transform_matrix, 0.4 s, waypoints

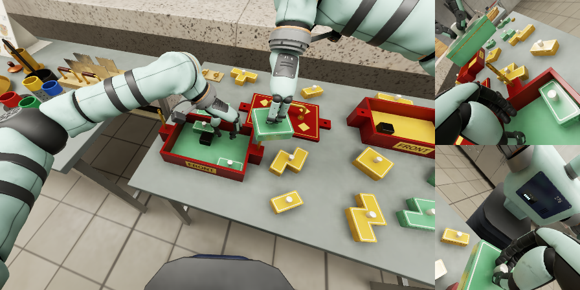R 458 -101 207, 1 0 -100, -97 25 -1, 7, tips 13 29 104, 20 48 105, 5 49 105. L 498 -4 85, -4 -1 -100, 2 100 -1, 21, tips 12 -22 105, 20 -57 106, 5 -56 105. Base. Camera 203 3 472, 55 3 -83, 4 -100 -1
right matrix: -0.255 -0.967 0.007 0.458 -0.967 0.255 0.000 -0.101 -0.002 -0.007 -1.000 0.207; gripper: 0.007; thumb: 0.013 0.029 0.104; index: 0.020 0.048 0.105; middle: 0.005 0.049 0.105
left matrix: -0.999 0.017 -0.035 0.498 0.018 1.000 -0.011 -0.004 0.035 -0.012 -0.999 0.085; gripper: 0.021; thumb: 0.012 -0.022 0.105; index: 0.020 -0.057 0.106; middle: 0.005 -0.056 0.105
base: 0.000 0.000 0.000

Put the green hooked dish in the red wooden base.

right matrix: -0.431 -0.902 0.012 0.464 -0.902 0.431 0.021 -0.005 -0.024 -0.002 -1.000 0.205; gripper: 0.000; thumb: 0.013 0.036 0.102; index: 0.019 0.043 0.104; middle: 0.005 0.045 0.103
left matrix: -0.999 0.034 -0.037 0.599 0.035 0.999 -0.011 0.019 0.036 -0.012 -0.999 0.079; gripper: 0.022; thumb: 0.013 -0.022 0.105
base: 0.000 -0.001 0.000
